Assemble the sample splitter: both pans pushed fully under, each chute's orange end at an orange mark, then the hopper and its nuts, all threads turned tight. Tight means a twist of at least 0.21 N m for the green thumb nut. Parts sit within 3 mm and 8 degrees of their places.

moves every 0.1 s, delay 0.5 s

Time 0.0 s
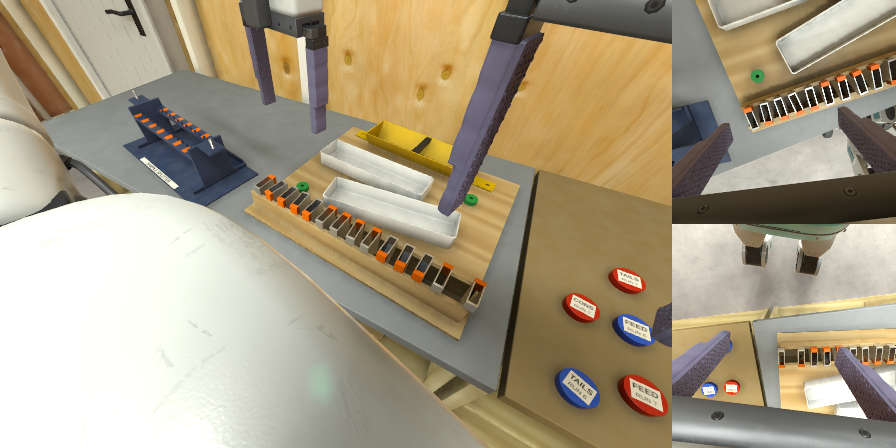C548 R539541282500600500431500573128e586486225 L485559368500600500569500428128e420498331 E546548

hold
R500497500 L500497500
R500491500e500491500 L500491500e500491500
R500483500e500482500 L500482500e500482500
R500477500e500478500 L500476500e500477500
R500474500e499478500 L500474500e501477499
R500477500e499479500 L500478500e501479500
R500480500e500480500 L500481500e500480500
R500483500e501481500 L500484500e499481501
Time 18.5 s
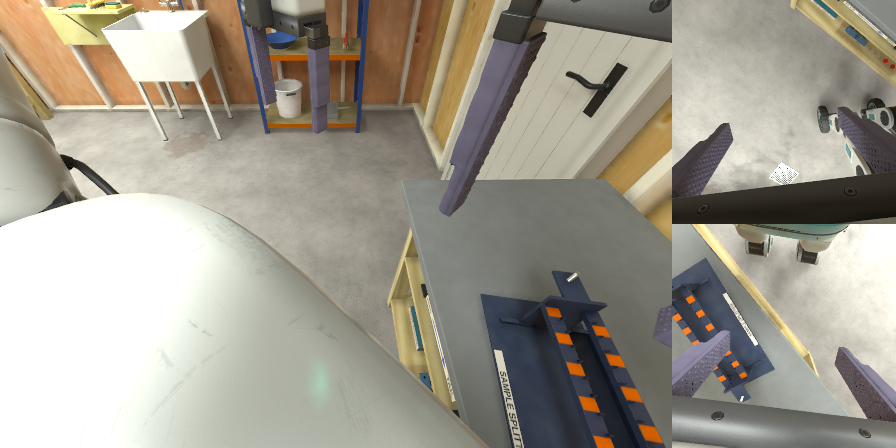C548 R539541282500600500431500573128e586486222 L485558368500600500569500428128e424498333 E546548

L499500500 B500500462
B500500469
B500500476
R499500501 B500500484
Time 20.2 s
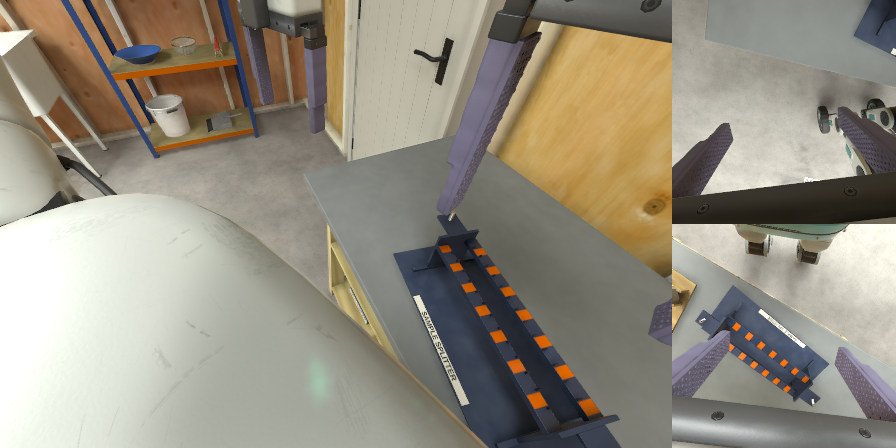C548 R536541284500600500427500568128e587486230 L477558367500600500573500432128e415498326 E543548

E373500
E397500
E430500
hold
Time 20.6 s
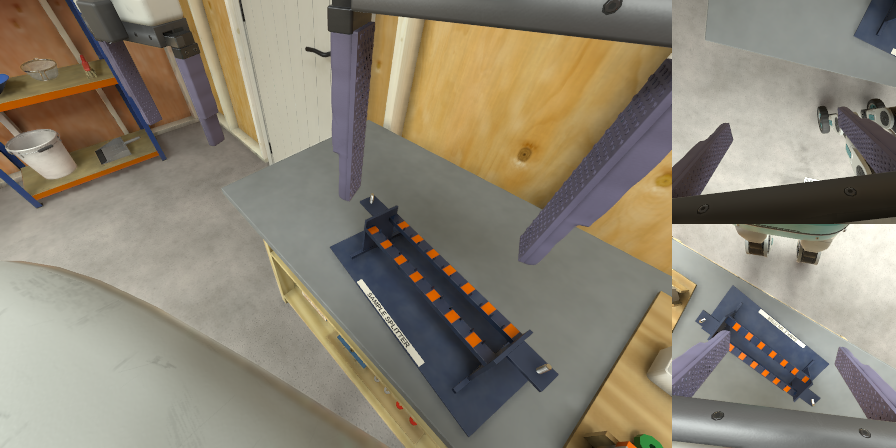C548 R513541293500600500405500532128e582486265 L425558345500600500595500468128e385498282 E518548

hold
hold
hold
hold
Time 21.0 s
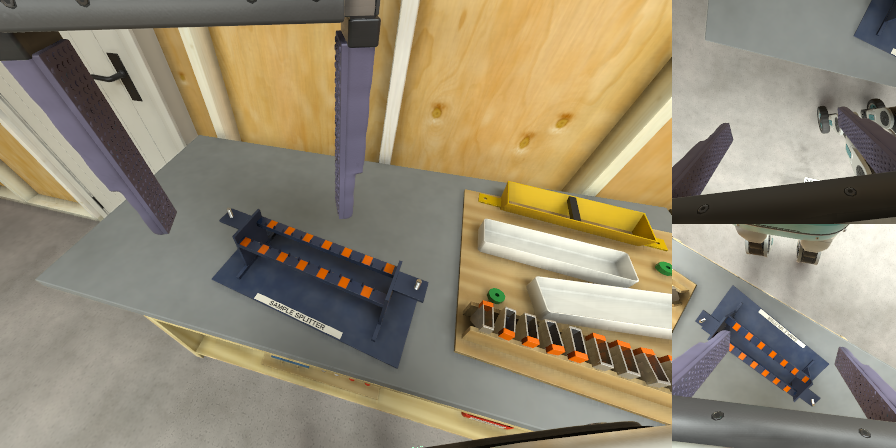C548 R482541290500600500402500480128e556486301 L380558290500600500598500520128e378498215 E488548

hold
hold
R515507506500506500460 L503506487500498500500
R530515513500511500460 L506512473500495500500
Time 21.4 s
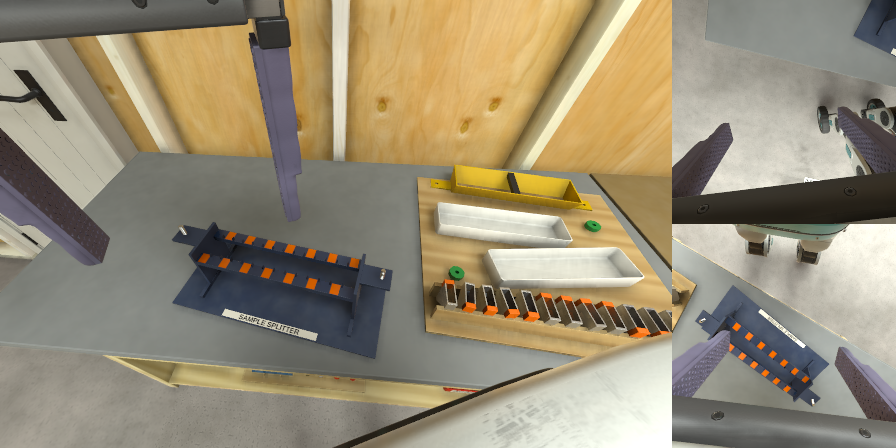C548 R477541288500600500404500471128e550486305 L376558279500600500596500529128e380498204 E483548

R537518516500513500460 L508514467500494500500
R537518516500514500460e540507506 L508514465500494500500
R534517515500513500460e537507503 L507514468499495500500
R528513512500511499460e530507502 L506512474499496500500e499526481
R525512511500509499460e525507502 L506511477499496500500e510498476
R526513511500509500461e526508501 L505510475499496500500e518484472
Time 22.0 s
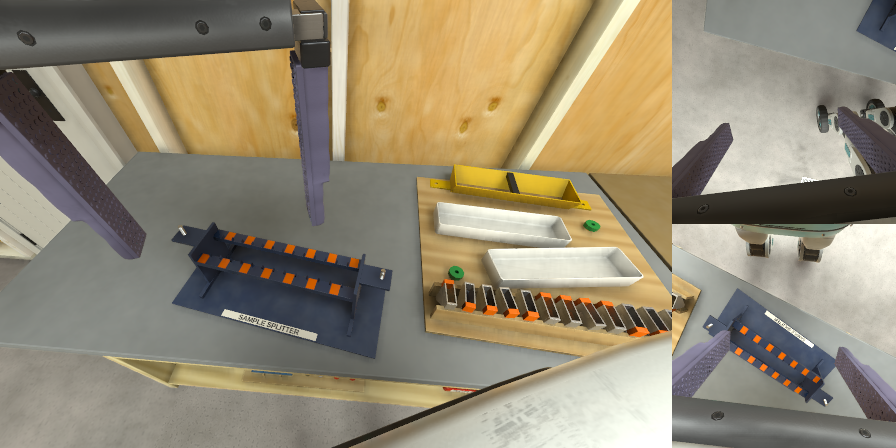C548 R486545292500600500402500482113e561489308 L378562271500600500594500534128e377507195 E483548

R533516513500512500500e534512499 L507513468499495500500e524480465
R541520516500515499500e542516496 L509517462499494500500
R546521518500517499500e546519493 L510518458499493500500
R547521517500517500500e546522490 L510518458500493500500e537495461
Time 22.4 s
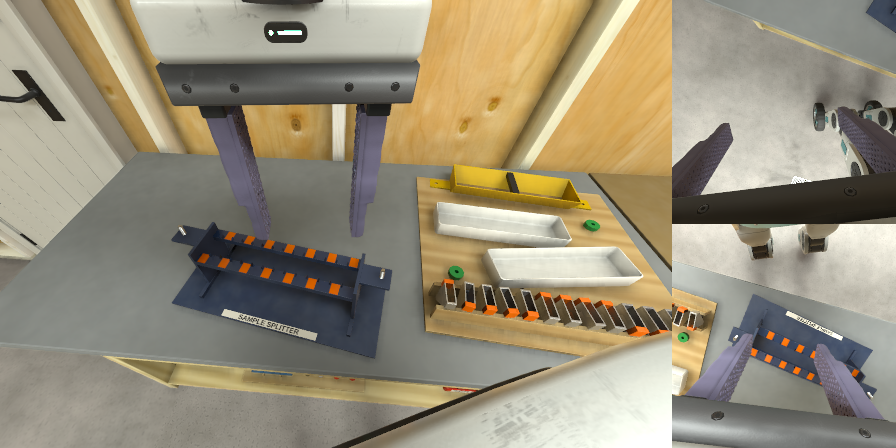C548 R501553298500600500400500502047e576492309 L381568258500600501591500541128e377518184 E483548

R546522516500517500500e545524486 L509516463500494500500e532500467
R546523516500517499500e542526483 L507514470499495499500e526501476
R547522515500517499500e540528480 L504508483
R547522514500517499500e538529477 L501503494499499500500
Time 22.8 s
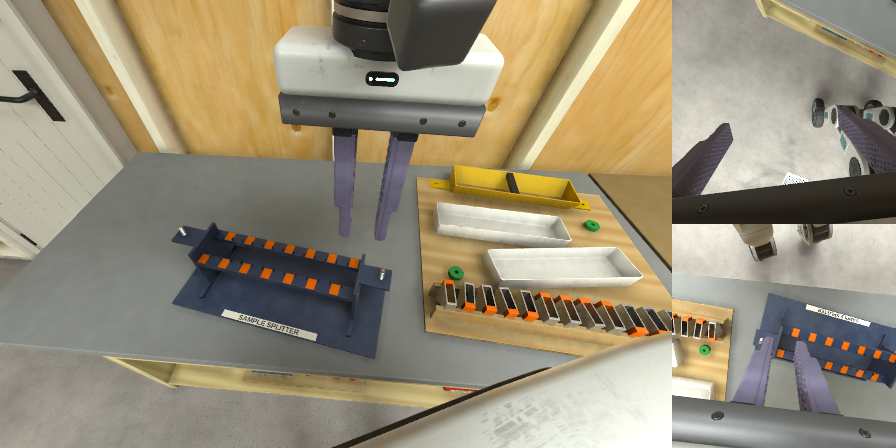C548 R518561305500600500403500524026e594499308 L384575242500600500587500549128e390510167 E483548

R547522514500517499500 L500500499
R547522512501517499500
R548522511501517499500
R548522510500517499500
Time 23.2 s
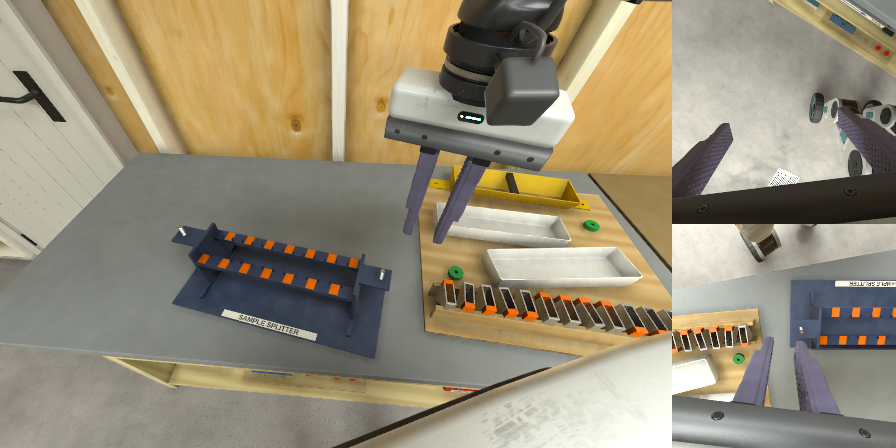C548 R536570311499600500411499545026e613511300 L387581230500600500583499555128e402510156 E483548

R549523509500517499500
R549522509500517499500
R549522508500517499500
R549522507501517499500
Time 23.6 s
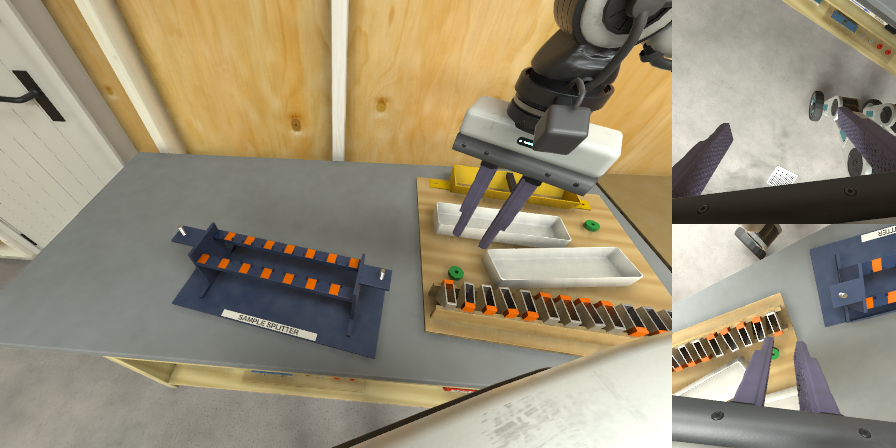C548 R557580316499600500426499567026e628526287 L387581229500600500583500555128e402510155 E483548

R549521507501517499500e507524468
R549521507500517499500e504520474
R548522506500516499500e502516477
R549522506500516499500e501513480
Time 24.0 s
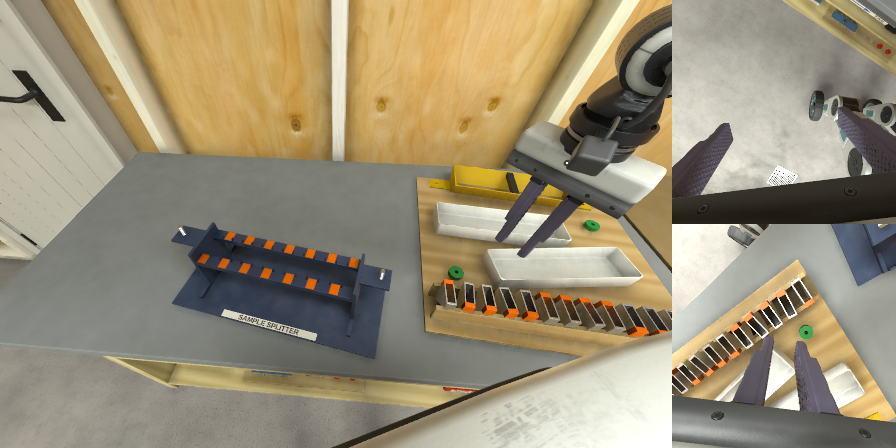C548 R582592321499600499449500586026e636539271 L387581229500600500583500555128e402510156 E483548

R548523506501517499500
R546525506501516499500
R536528505500512499500
R524529504500508499500
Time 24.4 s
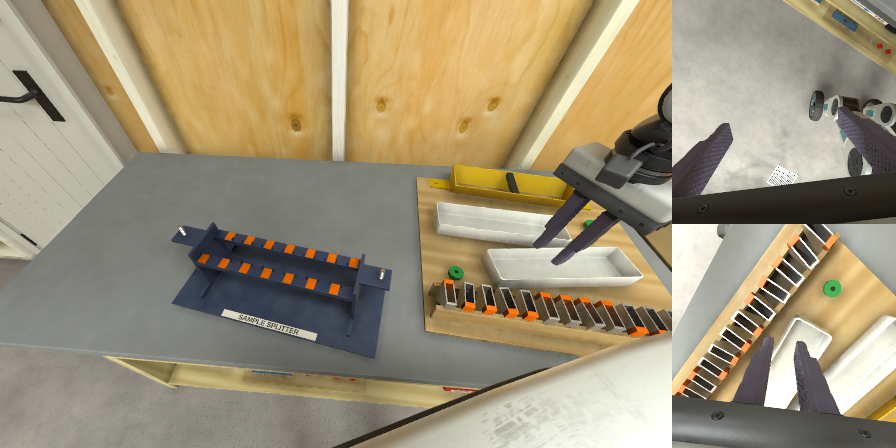C548 R601600323499600499469500595026e638548258 L387581229500600500583500555128e402510156 E483548

R512519503501504499500e500502497
R503507501e499505499
Re500501499
hold
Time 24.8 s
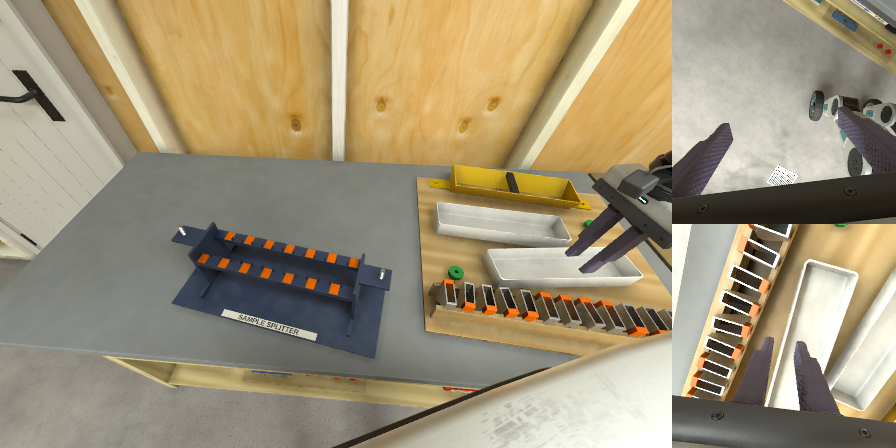C548 R621611325499600499493500600026e638550252 L387581229500600500583500555128e402510156 E483548

hold
hold
hold
R500514500
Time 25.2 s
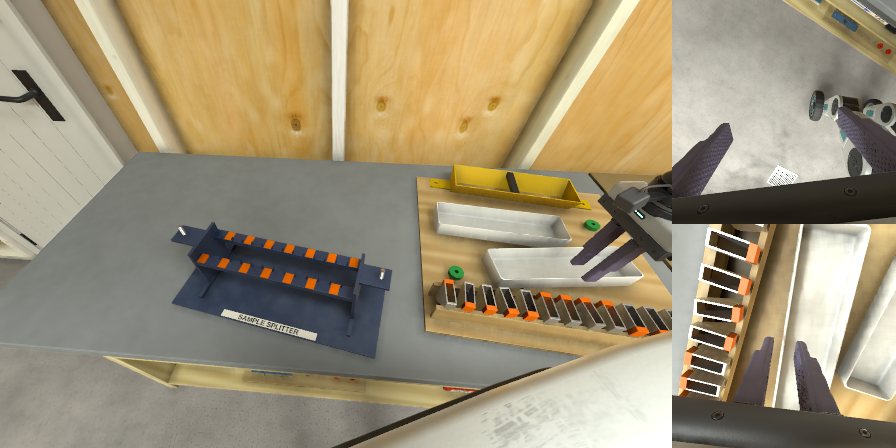C548 R626618325500600500499500600026e638551251 L387581229500600500583500555128e402510156 E483548

R500528500e500500500
R501530500e500500501
R500524501e500498503
R500514500e500498502
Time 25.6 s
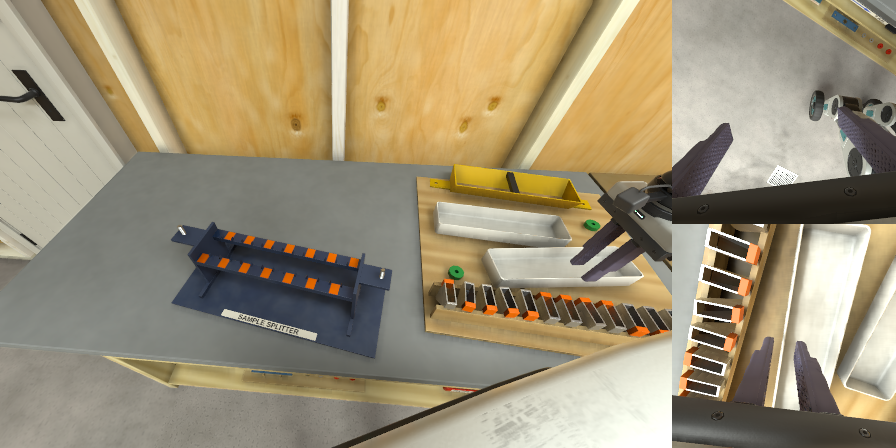C548 R626617325500600500499500600026e638551251 L387581229500600500583500555128e402510156 E483548

Re500499500
hold
R500500499500500500474
hold
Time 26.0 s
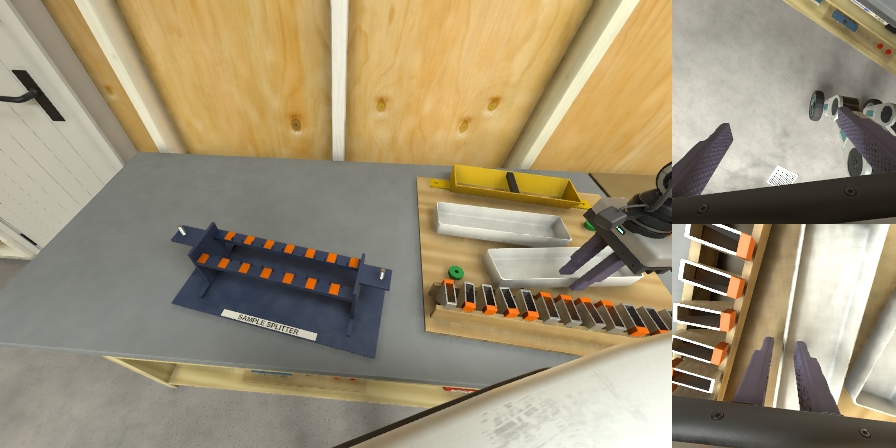C548 R626630325500600500498500600026e638550252 L387581229500600500583500555128e402510156 E483548

hold
hold
hold
hold
R499482500
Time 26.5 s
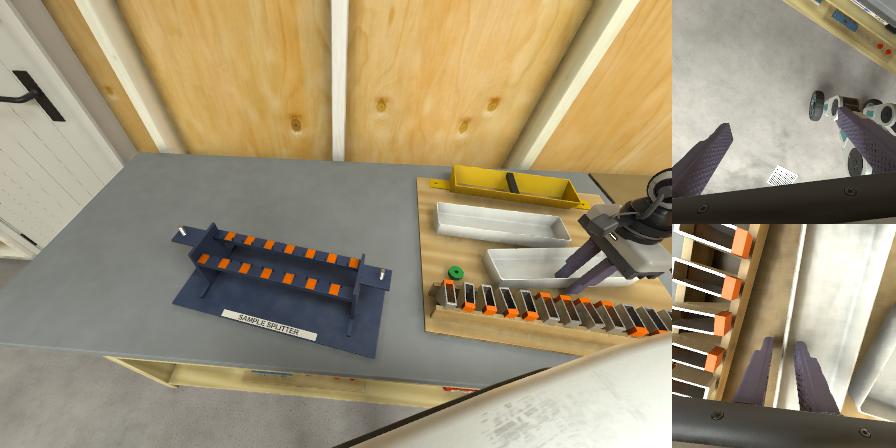C548 R626631325500600500498500600024e638550252 L387581229500600500583500555128e402510156 E483548

R499464500
R495452499
R491449498500501500500e500502499
R485449495e499503505
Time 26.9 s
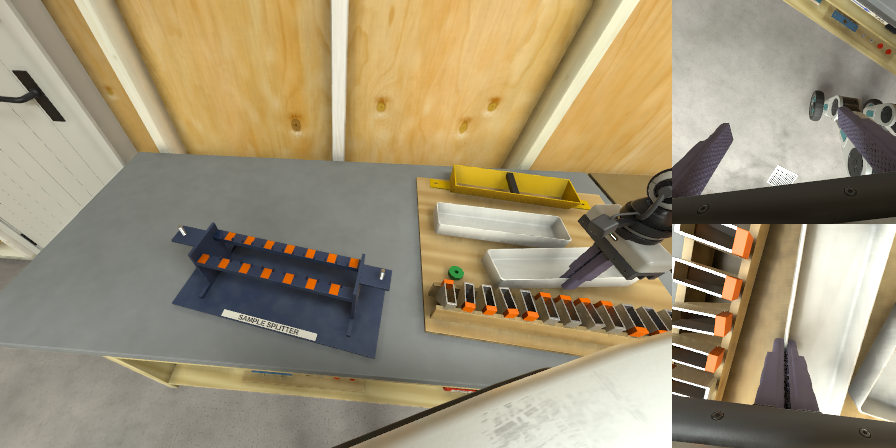C548 R626631325500600500498500600002e638550252 L387581229500600500583500555128e402510156 E483548

R479452493e500496507
R472457490500501500500e502485505
R465463488499502500500e502483508
R459470486499502500500e501486510
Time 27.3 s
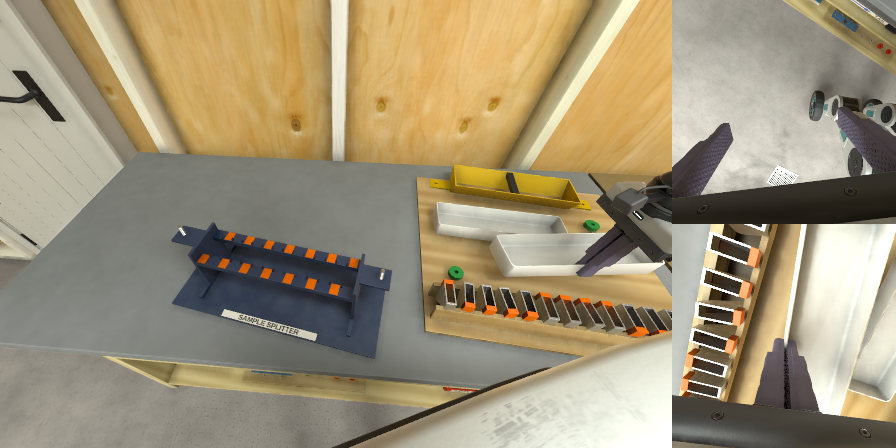C548 R624612325500600500499500600002e639550251 L387581229500600500583500555128e402510156 E483548

R454476485500502501500
R451483484500502501500
R450489483500503501500
R449494483500503501500
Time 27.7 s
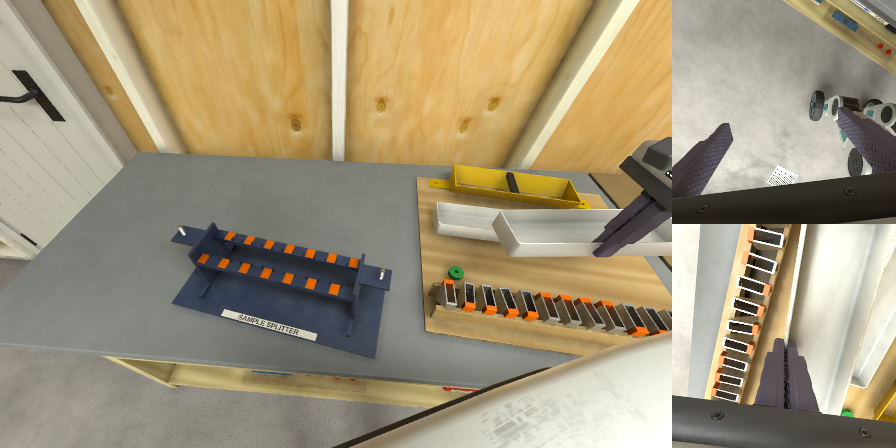C548 R612592320500600500501500600002e639546254 L387581229500600500583500555128e402510156 E483548

R449497483499502501500
R448499483499502501500
R447500483500503501500
R447501483500503501500
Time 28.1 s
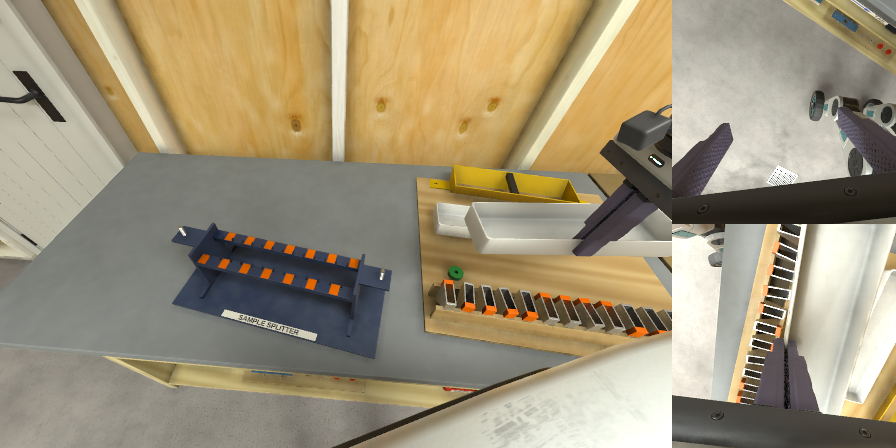C548 R591585314501600500505500600002e638542261 L387581229500600500583500555128e402510156 E483548

R447501484500503501500
R447501486e468476549
R447501487499502502500
R446500488500503501500
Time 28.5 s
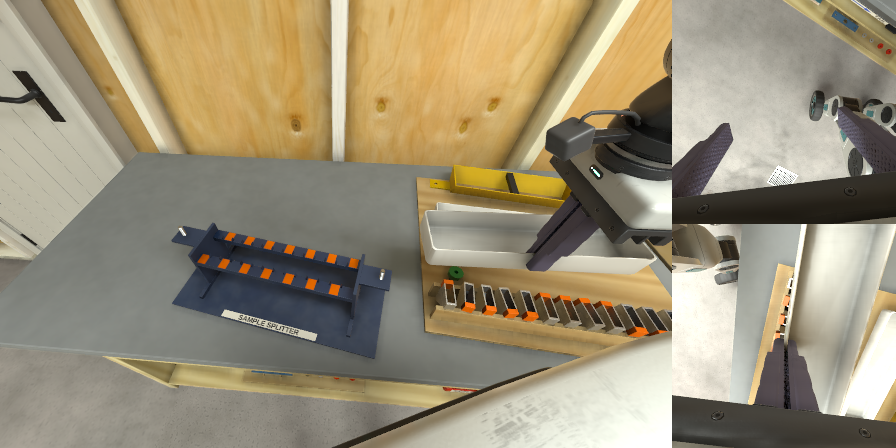C548 R566584305501600500509500600002e634535276 L387581229500600500583500555128e402510156 E483548

R445500489500503501500
R445501491500503502500e443481536
R445501492500503502500e442482529
R445500494500503501500e439484523
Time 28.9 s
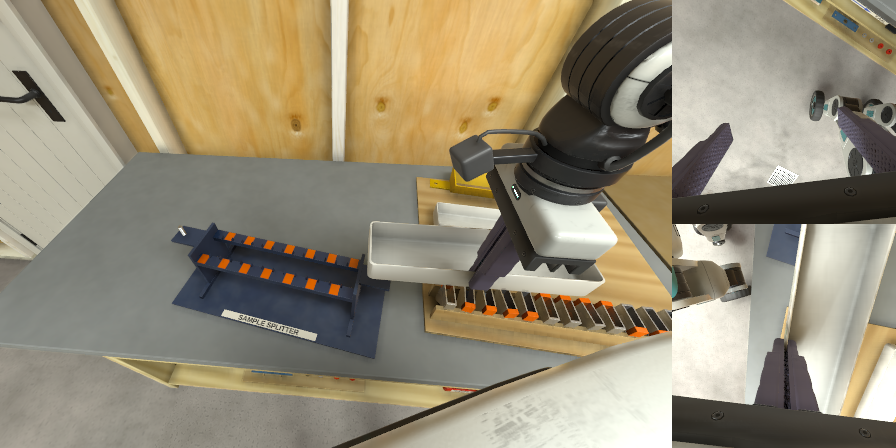C548 R546584300501600500512500599002e620525298 L387581229500600500583500555128e402510156 E483548

R444500496500503501500e440488518
R444501499500503501500e442491512
R445502501500503501500
R446505503
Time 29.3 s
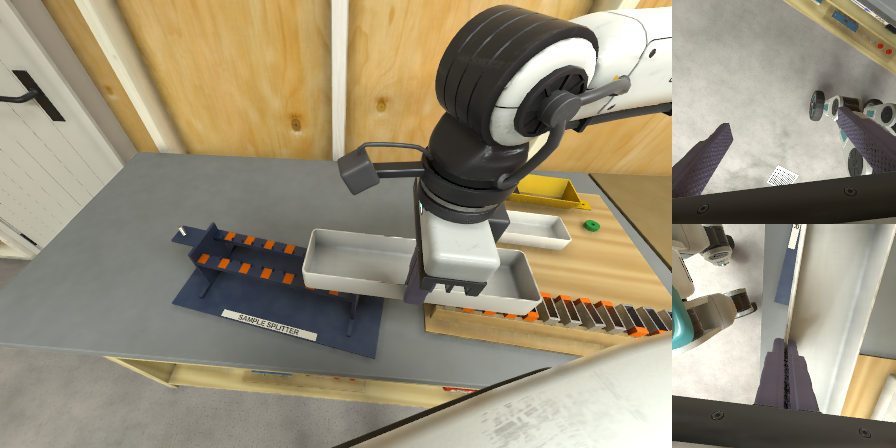C548 R523585295501600500517500599002e595516315 L387581229500600500583500555128e402510156 E483548

R446510504501502502500
R449520504501503502500
R454529504501503501500
R462538504
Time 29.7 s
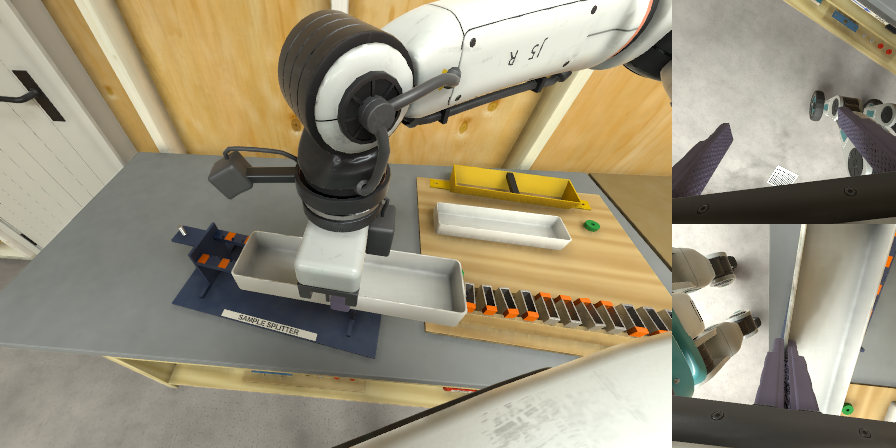C548 R496585295501600499521501598002e569513321 L387581229500600500583500555128e402510156 E483548

R470544504501502501500
R479549503
R486552503
R492550502
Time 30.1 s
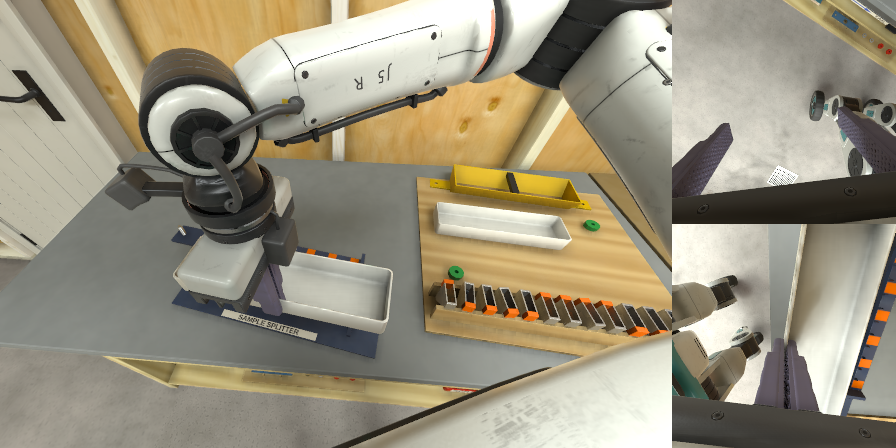C548 R478593295501600499524501597002e548517321 L387581229500600500583500555128e402510156 E483548

R496543502
R498525502
R499508501
R500500501
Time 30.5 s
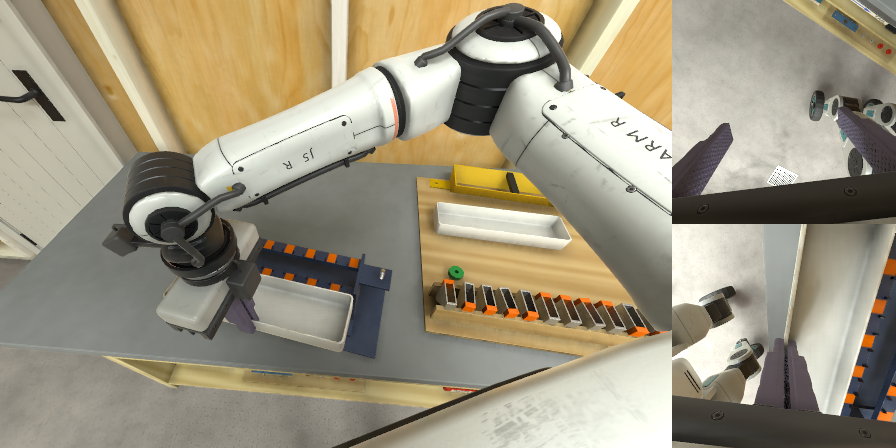C548 R468617296500600499526501597002e537529321 L387581229500600500583500555128e402510156 E483548

hold
R500501501
R500508503502500500500e495499498
R501514507504500499500
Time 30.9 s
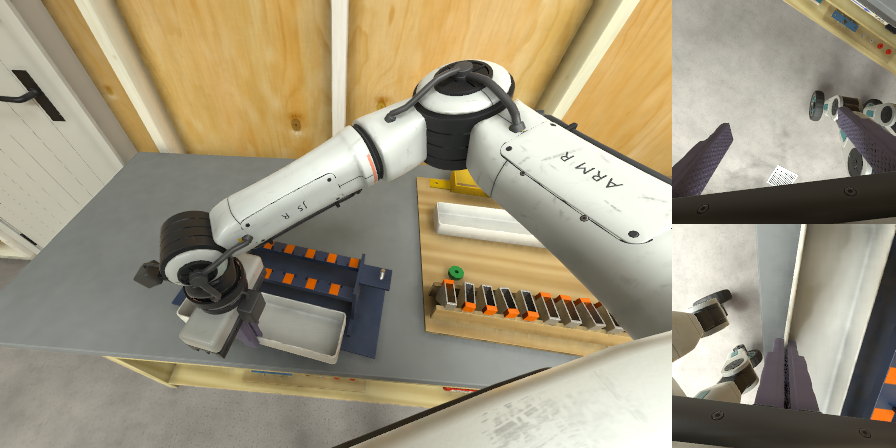C548 R467626296500600500526501597002e534535320 L387581229500600500583500555128e402510156 E483548

R503512514
R505508520501500500500
R506504524
R506501523
R505501518
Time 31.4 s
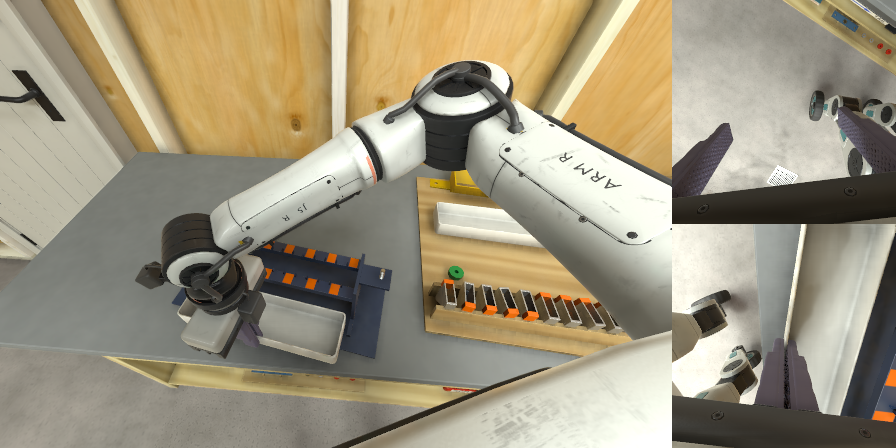C548 R467629298500600502526497597002e533535320 L387581229500600500583500555128e402510156 E483548

R504502513500500500512
R502502506
hold
R500501500
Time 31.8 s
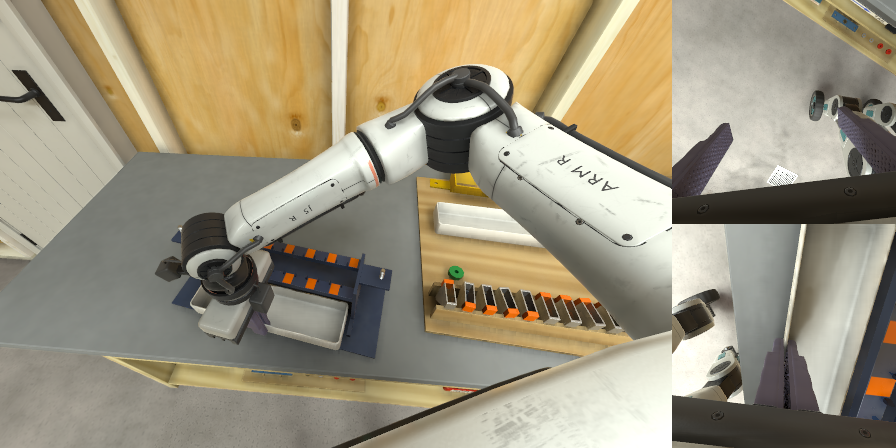C548 R469631307500600503525497597002e537537321 L387581229500600500583500555128e402510156 E483548

hold
hold
hold
R500482500
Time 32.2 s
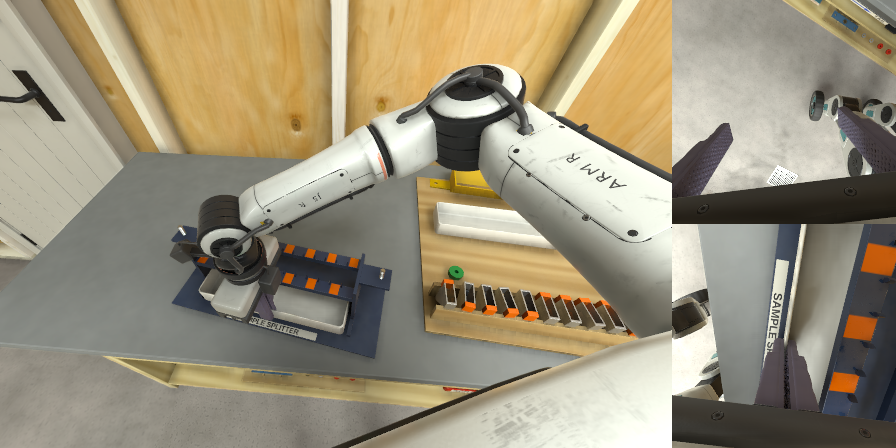C548 R470632311501600503525497597014e539537322 L387581229500600500583500555128e402510156 E483548

R501463500
R507453502
R515451505500500500512
R527457510
R538466513
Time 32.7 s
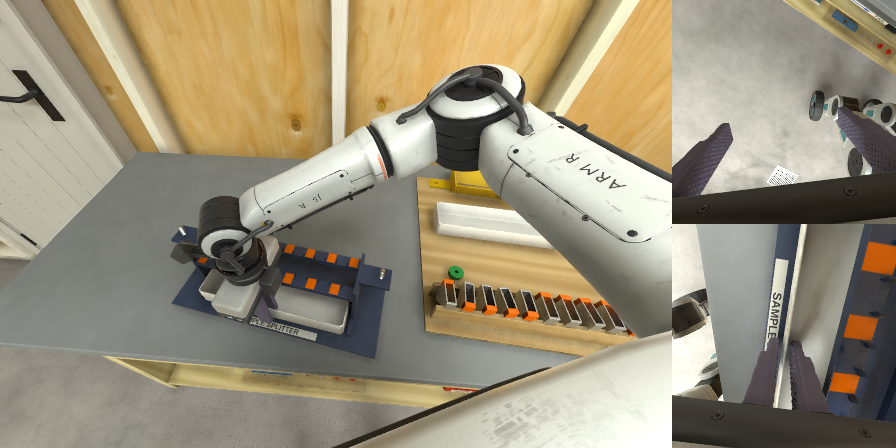C548 R470629311500600503525497597014e539535322 L387581229500600500583500555128e402510155 E483548

R545477516499499499500
R549485518
R551493518e552495496
R552499518499499499500e552498493
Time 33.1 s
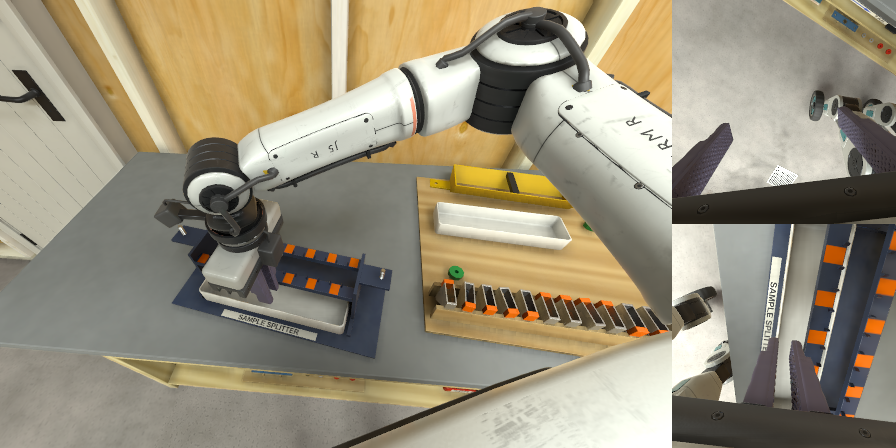C548 R477608313500600504526497597014e550524323 L387581229500600500583500555128e402510156 E483548

R552503518
R552505519
R552505519
R552505518500499500500
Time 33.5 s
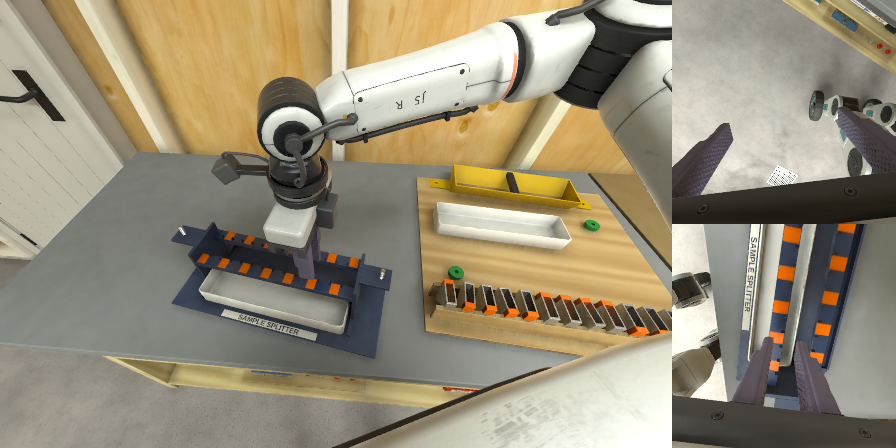C548 R501601321500600503524497597026e572520323 L387581229500600500583500555128e402510156 E483548

R551506518
R551506519499499499500e537508477
R551506519e533506476
R551505519e531509475
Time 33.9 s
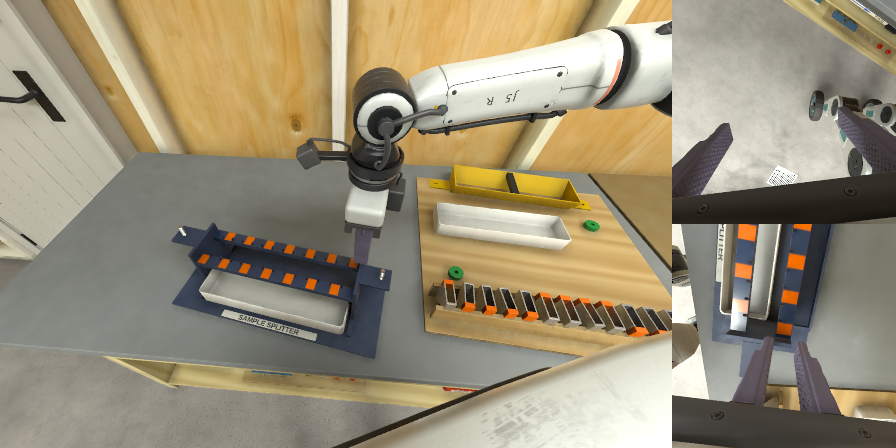C548 R521603328500600502524498597026e595523317 L387581229500600500583500555128e402510156 E483548

R552505518e527508475
R552505519500499499500
R551505519
R551506518
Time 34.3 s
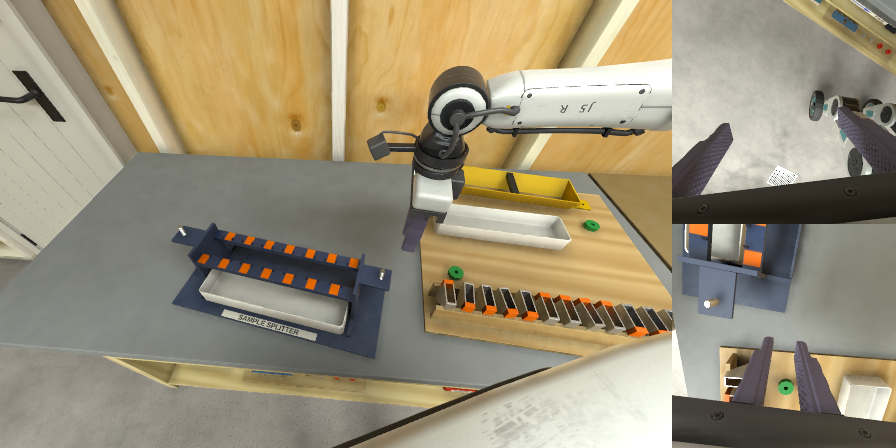C548 R547605337500600501522499598026e613527306 L387581229500600500583500555128e402510156 E483548

R552506518500499500500
R552505519
R551507519
R548510518500499499500
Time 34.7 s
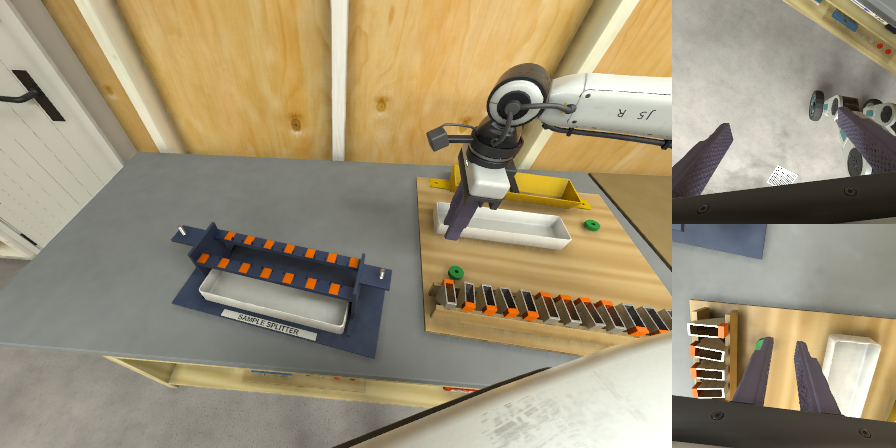C548 R567607345500600501521499598026e623531295 L387581229500600500583500555128e402510156 E483548

R539517514
R527522510
R513516505
hold
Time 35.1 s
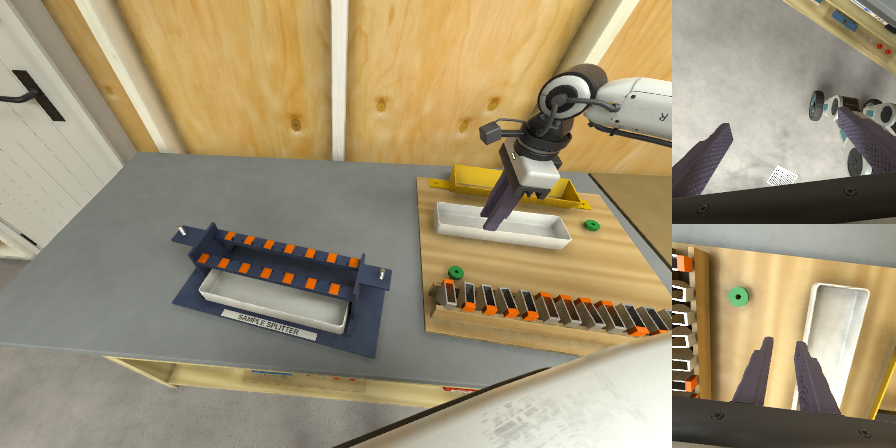C548 R590610352499600500520500598026e628534288 L387581229500600500583500555128e402510156 E483548

R500500500
hold
R500502500
R500514500
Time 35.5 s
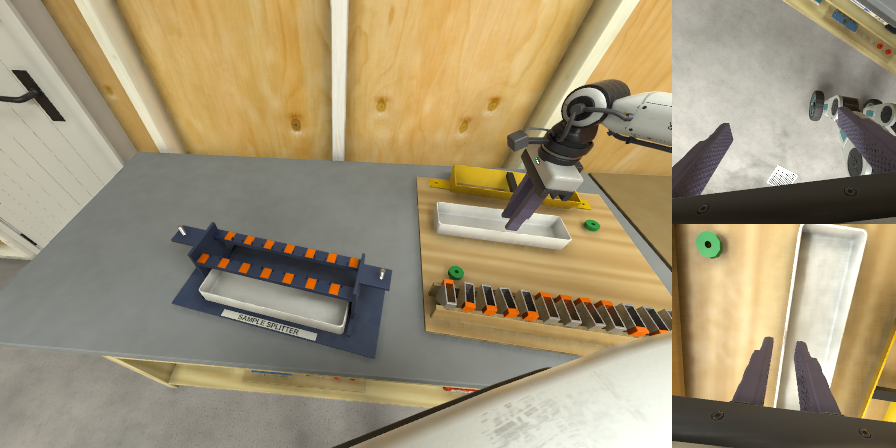C548 R603617357499600500520500598026e629536288 L387581229500600500583500555128e402510155 E483548

R500527499499499500500e495501506
R500530499e495501507
R499525500e496502505
R499514500
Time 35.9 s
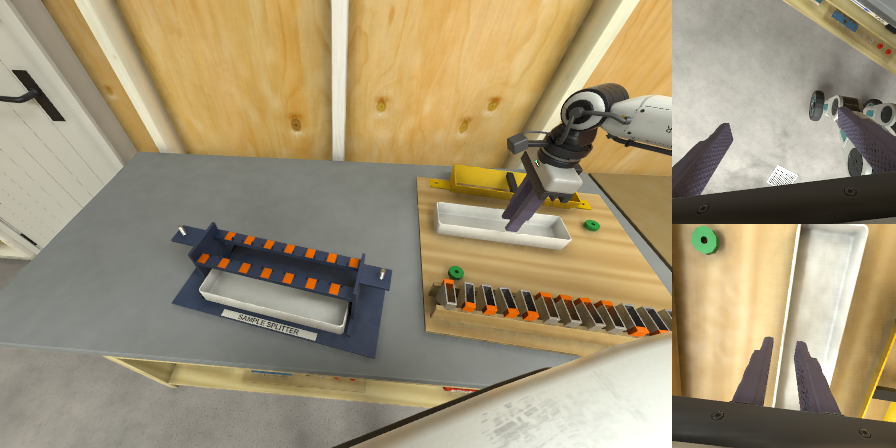C548 R603619357500600500520500598026e629536288 L387581229500600500583500555128e402510156 E483548

R500504500
hold
R500500500501500500474
hold
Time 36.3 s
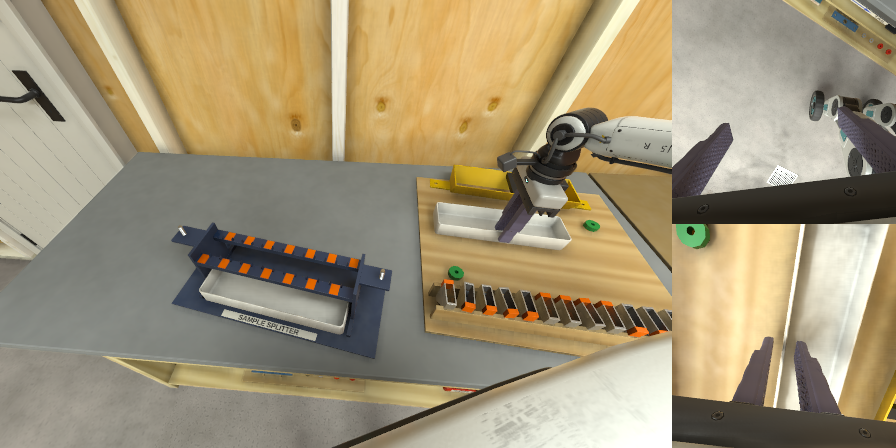C548 R603630357500600499519501598026e627537290 L387581229500600500583500555128e402510156 E483548

hold
hold
hold
hold
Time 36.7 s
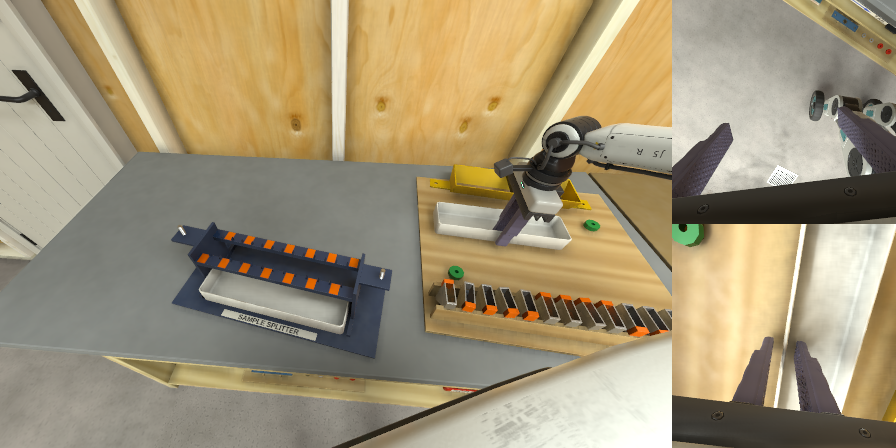C548 R603631357500600500519500598026e627537290 L387581229500600500583500555128e402510156 E483548

R500482500
R498464499
R492453497
R486452493
R476456488
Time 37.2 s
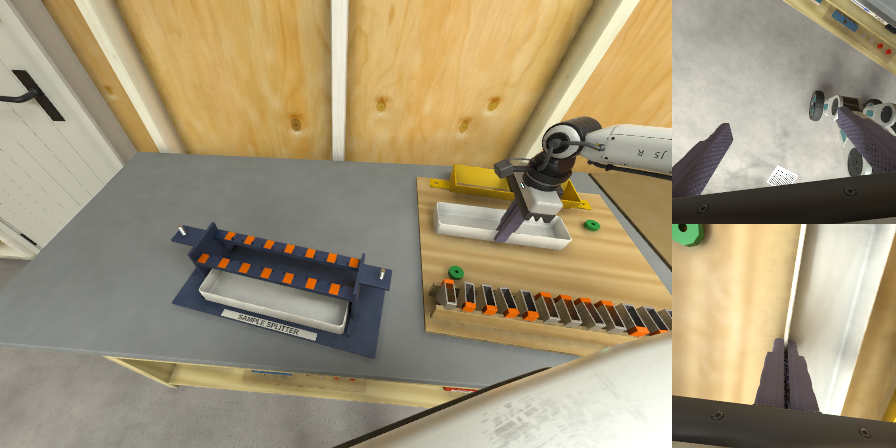C548 R603631357500600500519500598002e627537290 L387581229500600500583500555128e402510156 E483548

R468462484
R462470481
R457477479499501500500
R455483478e493490510
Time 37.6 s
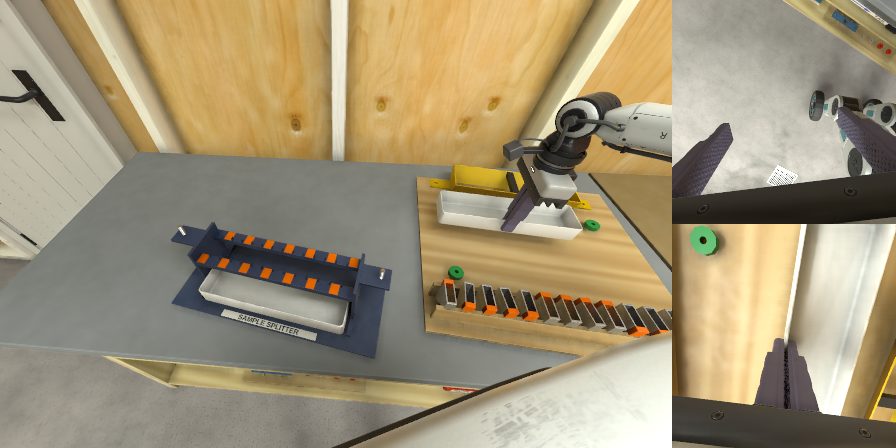C548 R600615356500600501519499598002e629535286 L387581229500600500583500555128e402510156 E483548

R454487477e491487512
R453491476e490491514
R452494476500501501500e487492517
R452495476e482488520
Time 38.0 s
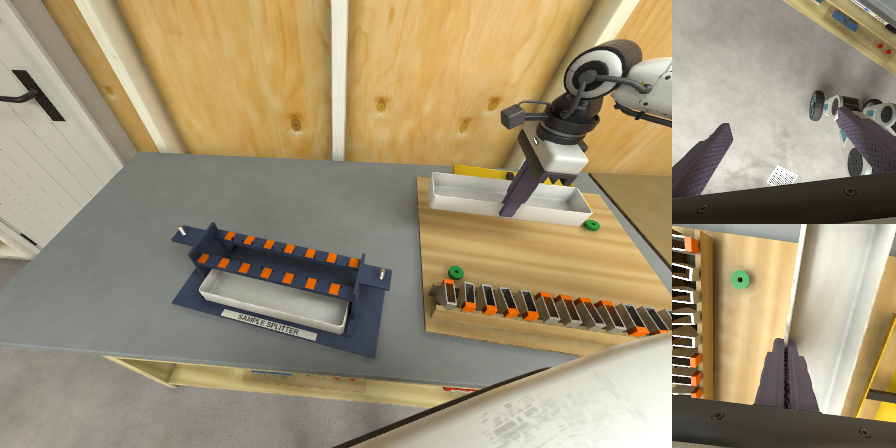C548 R586600348500600501519499598002e629533287 L387581229500600500583500555128e402510156 E483548

R452495477
R453495477
R453496476499501501500
R453495476
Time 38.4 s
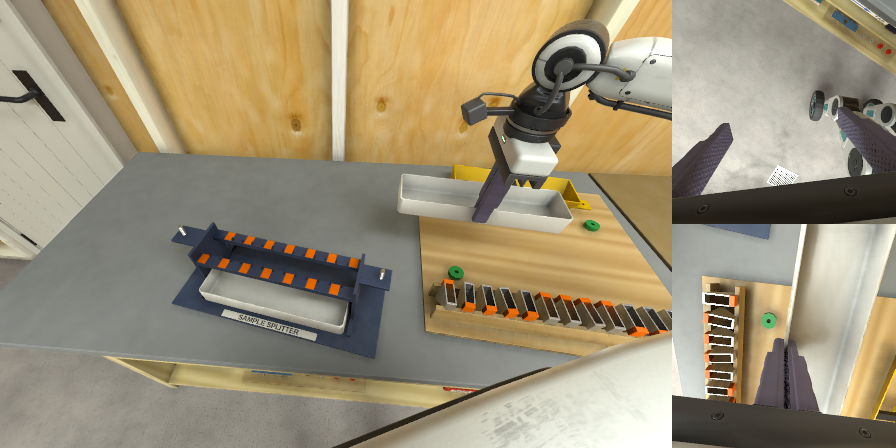C548 R563595337501600500521500598002e624528294 L387581229500600500583500555128e402510156 E483548

R453495476500501500500e463484524
R452495476e460482522
R452495477500501501500
R452496477
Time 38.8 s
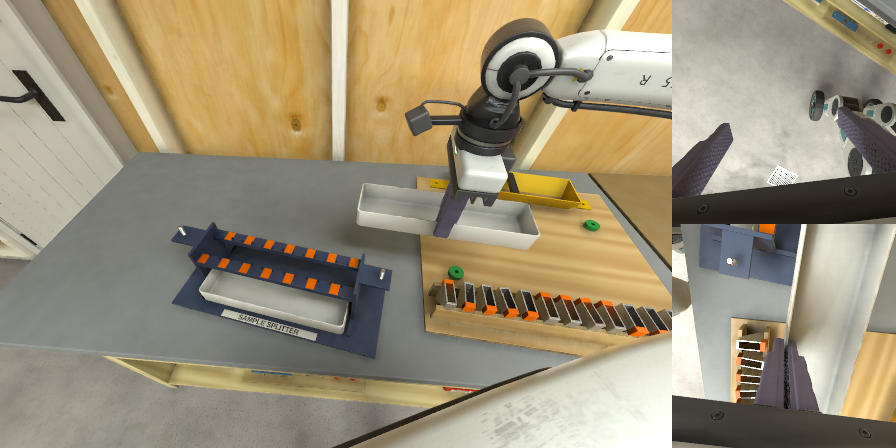C548 R541592327500600500522500598002e613522304 L387581229500600500583500555128e402510156 E483548

R453497477
R453499477
R452501476500501501500e447490507
R453505476
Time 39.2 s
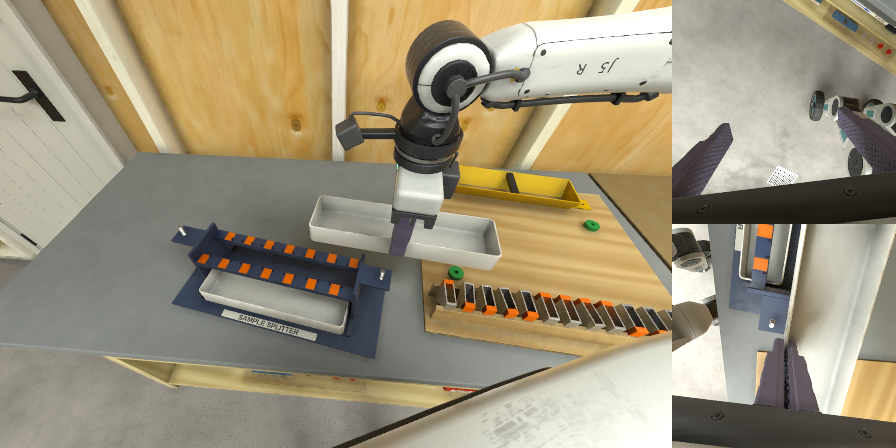C548 R523591317501600500523500597002e595515315 L387581229500600500583500555128e402510156 E483548

R454508477
R455514478500501501500
R456520479
R460528481
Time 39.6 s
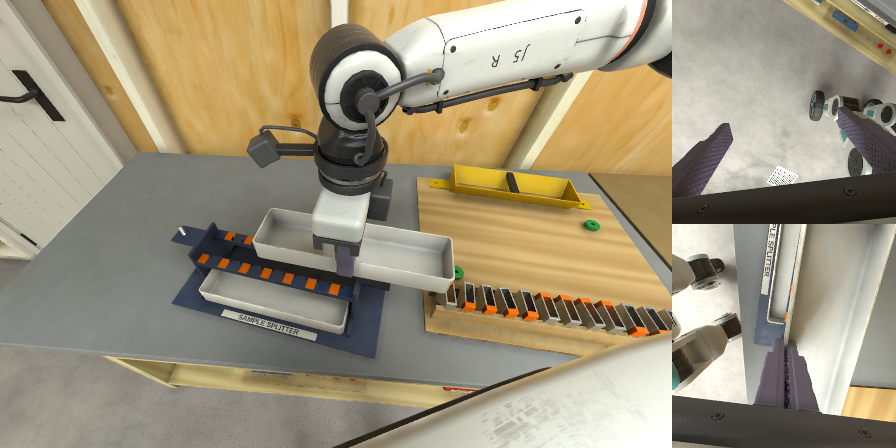C548 R502590307501600500524500597002e572511320 L387581229500600500583500555128e402510156 E483548

R466534484
R473541488
R481546491
R489546495501501500500
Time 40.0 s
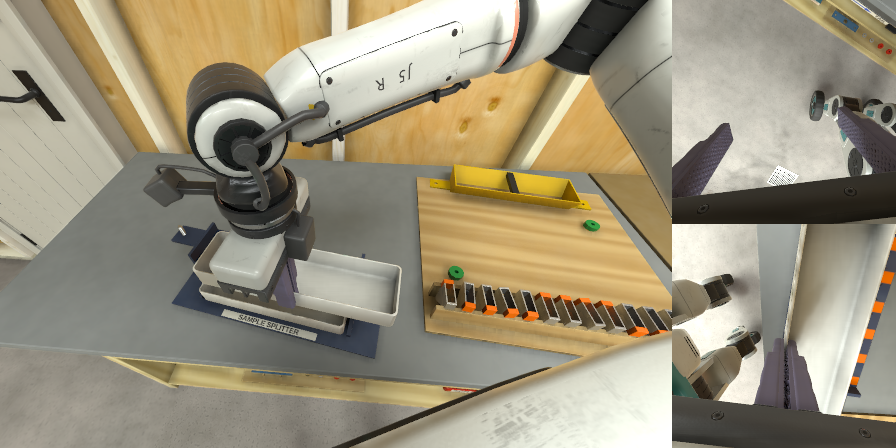C548 R481595297500600499525500597002e548513320 L387581229500600500583500555128e402510156 E483548

R495541499
R498525500
hold
hold
